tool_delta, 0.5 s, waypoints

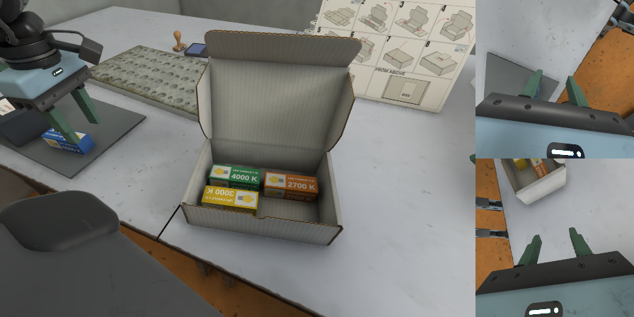R 339 228 175, -46 86 20, 38 0 92, 55. L -287 256 311, 1 100 -1, -20 0 -98, 47. Base. Head 33 48. Camera 1142, 0 74 67, 100 0 0

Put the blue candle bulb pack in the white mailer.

R500500500500500500500 L367452512500499504500 B500500500
